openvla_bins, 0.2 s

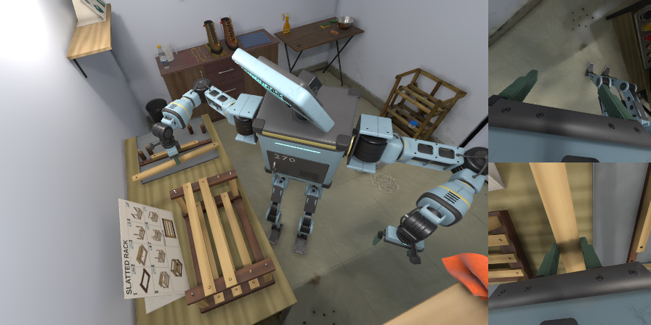R -362 -14 1213, 9 63 77, -46 -66 59, 38. L 580 334 887, 9 63 77, -92 -24 31, 110. Base. Camera 1084, -9 -63 -77

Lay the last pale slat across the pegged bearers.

146 137 88 127 119 118 64 128 128 128 128 128 128 255 128 128 128
